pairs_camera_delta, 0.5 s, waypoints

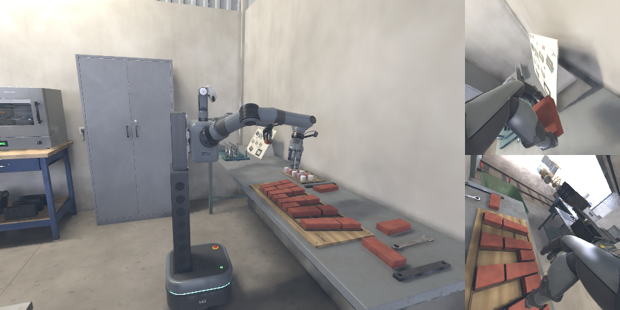R 336 48 1254, -3 98 20, -43 17 -89, 83, tips 17 -3 124, 28 96 125, 6 97 125, -13 40 67. L 314 -130 2109, 0 98 22, 29 21 -94, 69, tips 17 -4 124, 27 -90 125, 6 -90 125, -13 -42 57. Base. Camera 530, 1 -98 -22

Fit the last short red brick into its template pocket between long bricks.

R: position x=+0 y=+0 z=-2 rotation rx=+0.1 ry=+0.0 rz=+0.0 grip=+1 thumb thumb_x=+0 thumb_y=+0 thumb_z=+0 index index_x=+0 index_y=+0 index_z=+0 middle middle_x=+0 middle_y=+0 middle_z=+0 ring ring_x=+0 ring_y=+1 ring_z=+0 | L: position x=+1 y=+0 z=-2 rotation rx=+0.1 ry=+0.0 rz=+0.0 grip=-14 thumb thumb_x=+1 thumb_y=-20 thumb_z=-1 index index_x=-1 index_y=+10 index_z=+0 middle middle_x=+0 middle_y=+10 middle_z=-1 ring ring_x=+0 ring_y=+0 ring_z=+0 | base forward=+0 left=+0 turn_left=-7.1
